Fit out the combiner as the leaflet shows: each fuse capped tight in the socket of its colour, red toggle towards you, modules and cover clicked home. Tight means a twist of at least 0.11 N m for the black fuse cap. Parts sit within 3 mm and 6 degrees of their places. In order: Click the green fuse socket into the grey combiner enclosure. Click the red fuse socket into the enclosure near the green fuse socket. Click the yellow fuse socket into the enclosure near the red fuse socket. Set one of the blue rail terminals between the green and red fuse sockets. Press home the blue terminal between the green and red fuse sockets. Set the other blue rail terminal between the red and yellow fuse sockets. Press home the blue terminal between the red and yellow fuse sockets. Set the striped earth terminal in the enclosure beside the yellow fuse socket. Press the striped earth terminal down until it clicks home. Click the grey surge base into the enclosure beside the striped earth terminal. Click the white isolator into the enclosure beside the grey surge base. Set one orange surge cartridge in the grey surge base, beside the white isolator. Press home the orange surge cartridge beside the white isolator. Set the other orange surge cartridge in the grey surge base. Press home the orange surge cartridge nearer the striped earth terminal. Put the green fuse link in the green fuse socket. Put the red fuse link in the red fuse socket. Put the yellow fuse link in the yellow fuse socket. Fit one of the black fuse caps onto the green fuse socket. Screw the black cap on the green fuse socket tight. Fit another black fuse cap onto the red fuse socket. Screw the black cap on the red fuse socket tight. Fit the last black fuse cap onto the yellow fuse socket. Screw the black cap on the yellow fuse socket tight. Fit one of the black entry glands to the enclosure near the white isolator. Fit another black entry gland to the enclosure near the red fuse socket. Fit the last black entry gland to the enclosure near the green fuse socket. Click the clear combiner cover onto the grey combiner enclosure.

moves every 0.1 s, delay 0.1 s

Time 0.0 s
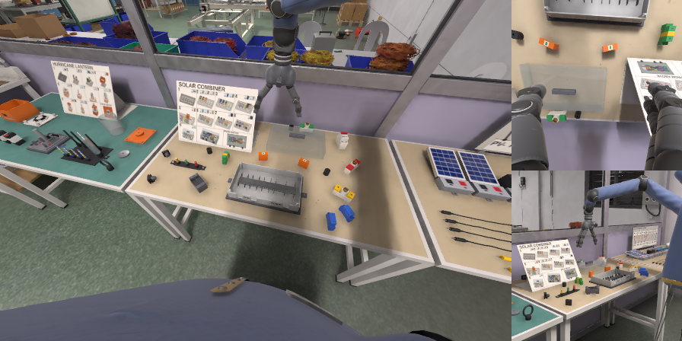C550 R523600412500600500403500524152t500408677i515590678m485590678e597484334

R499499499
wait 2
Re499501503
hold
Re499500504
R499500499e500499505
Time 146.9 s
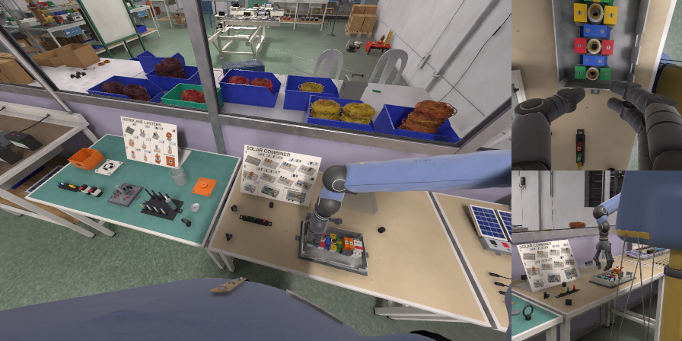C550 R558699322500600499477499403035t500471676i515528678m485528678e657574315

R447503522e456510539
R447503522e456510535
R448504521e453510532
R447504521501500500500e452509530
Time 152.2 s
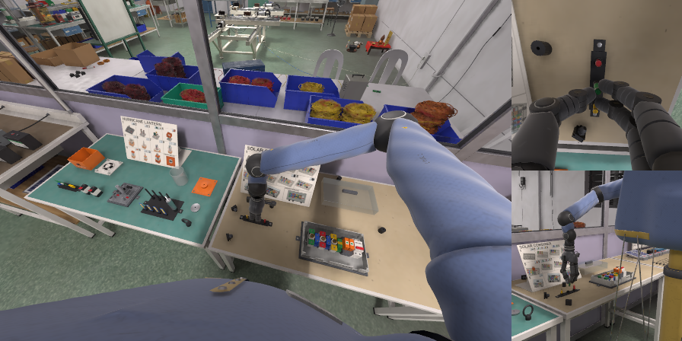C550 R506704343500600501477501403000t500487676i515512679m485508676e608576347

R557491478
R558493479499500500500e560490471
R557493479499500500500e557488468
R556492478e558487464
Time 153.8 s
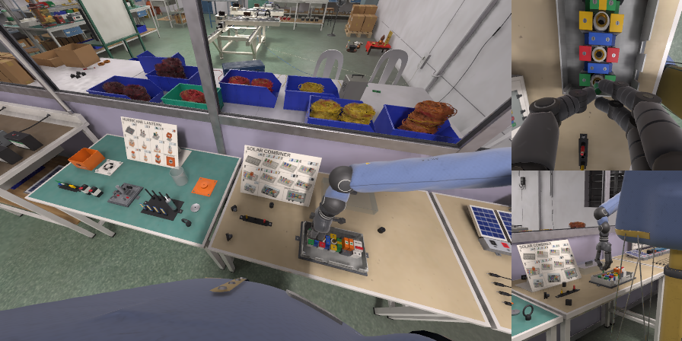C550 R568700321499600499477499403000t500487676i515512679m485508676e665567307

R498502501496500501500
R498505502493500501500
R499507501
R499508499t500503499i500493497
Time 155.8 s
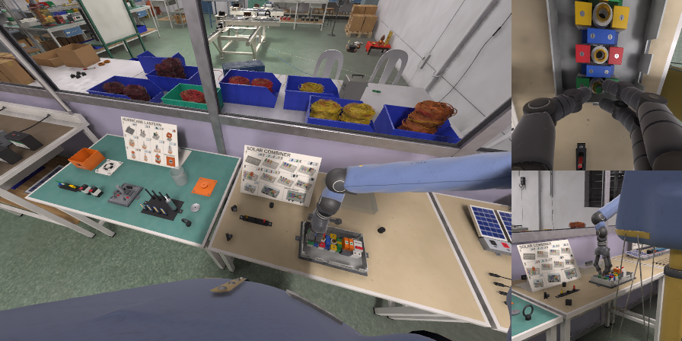C550 R568708322498600493477493403020t500477677i515521678m485518677e663573308

Rm500503501
hold
hold
R499498499
R498492499
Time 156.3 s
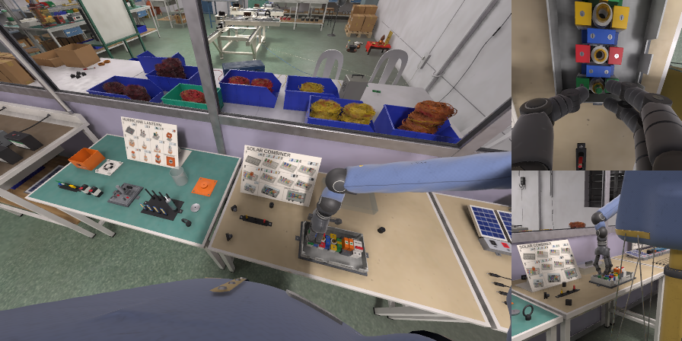C550 R568708322498600493477493403024t500476677i515522678m485522678e663573308

R496486501t500496500i500504500m500504500
R483486506t500494500i500506500m500506500e490493513
R468489512i500505500e476496527
R454494517501500499500e464502537
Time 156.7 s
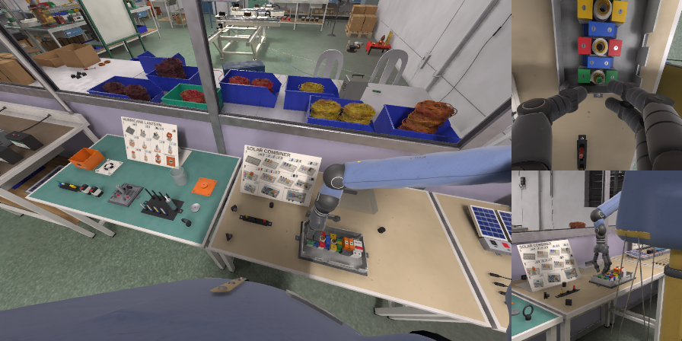C550 R560702325498600493477493403033t500472677i515527678m485527678e657569315

R446498520502500499500e455508540
R444501520502500499500e451510539
R444501521503500499500e451508536
R444501520e448508533
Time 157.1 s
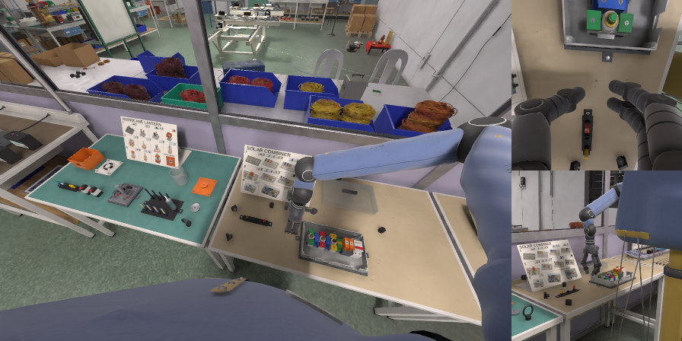C550 R537703333499600496477496403035t500471677i515528678m485528678e636573333

R445501520503500500500e450506529
R449501518503500500500e456508523
R456500515e461506518
R469500511e474505511
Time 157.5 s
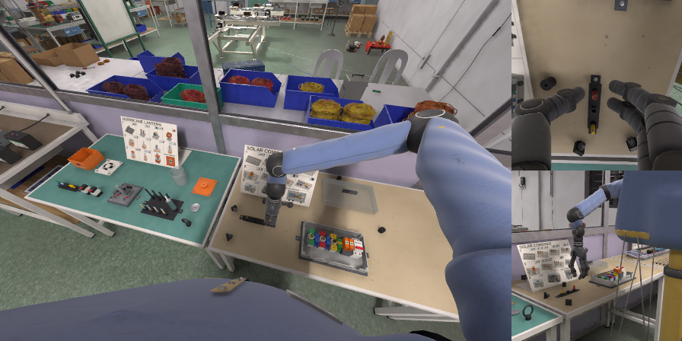C550 R515704341500600499477499403035t500471677i515528678m485528678e614575344

R482499507501499500500
R492499502
R497499500501500500500
R499499499
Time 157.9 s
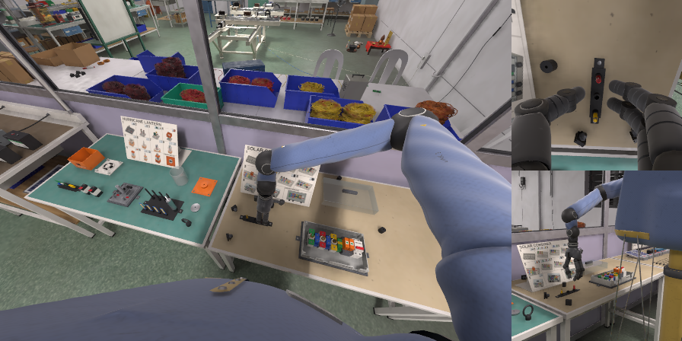C550 R511704344500600500477500403035t500471677i515528678m485528678e610576346

hold
R499500499
R499505499
R499511498t500504500i500496500m500495500
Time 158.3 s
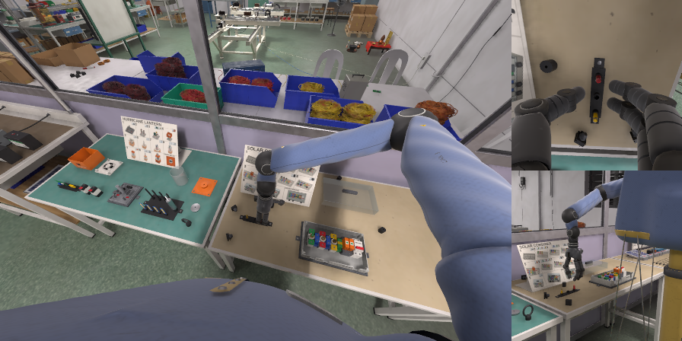C550 R511705343500600500477500403035t500471677i515528678m485528678e610577346

R500520497t500505500i500495500
R500525497t500505500m500495500
R499522498t500502500i500499500
R499515499t500505499i500496499m500496499
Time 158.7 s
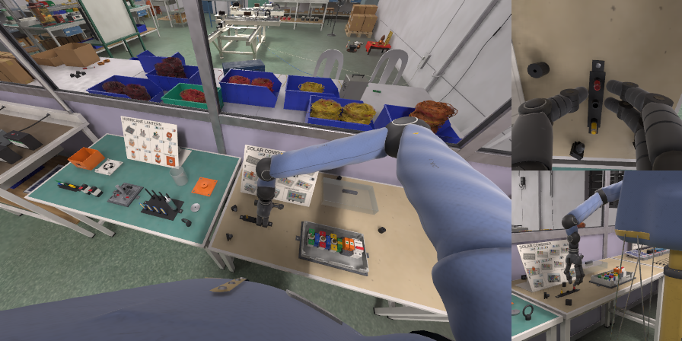C550 R511714343500600500477500403025t500476676i515523678m485523678e609584345

R499507499t500502500i500499500m500498500
Rt500501500i500499500m500499500
Rm500501500
Rt500504500i500496500m500495500
hold
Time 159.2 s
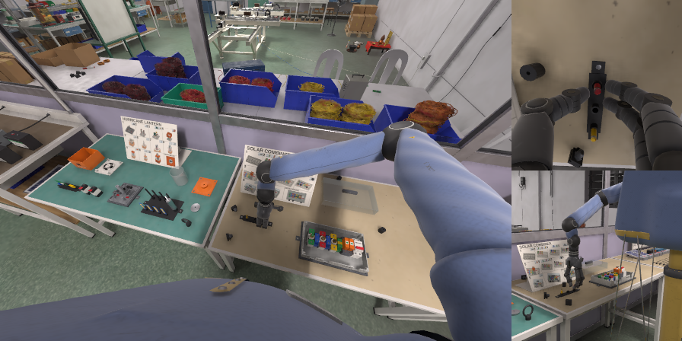C550 R511716343500600500477500403021t500478676i515522678m485521678e609585344

Rt500504500i500496500
Rt500504500i500496500m500495500
Rt500504500i500496500m500495500
Rt500504500i500496500m500495500
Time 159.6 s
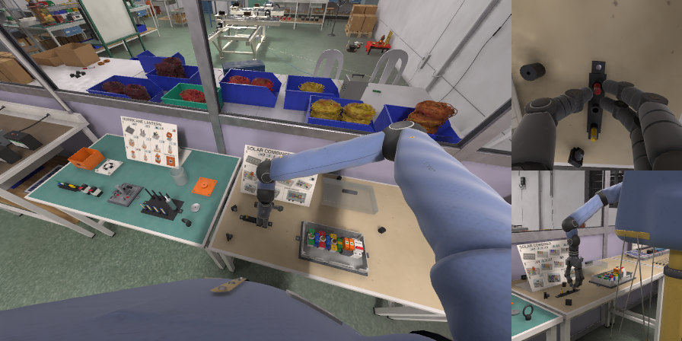C550 R511716343500600500477500403010t500484676i515517678m485514678e609585344

Rt500504500i500496500m500495500
Rt500504500i500496500m500495500
Rt500504500i500495500m500495500
Rt500501499i500499499m500499499
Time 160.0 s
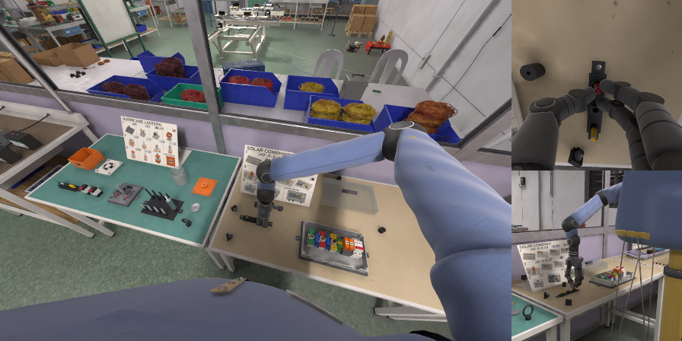C550 R511716343500600500477500403001t500487677i515513678m485509678e609585344

Rt500503498i500497498m500498498
hold
Rt500504499i500496499m500498500
Rm500499500
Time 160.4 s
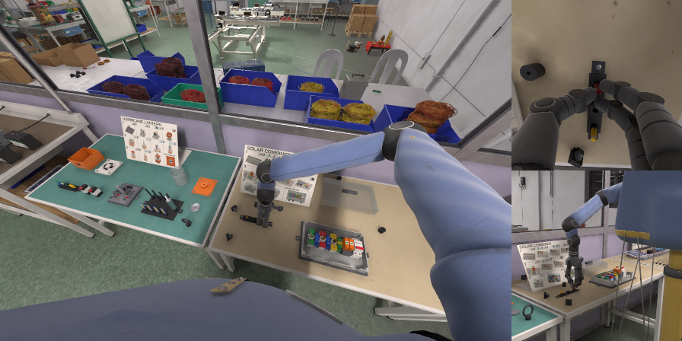C550 R511716343500600500477500403000t500488676i515513678m485507677e609585344

hold
Ri500495499
Ri500495498m500499500
hold
hold
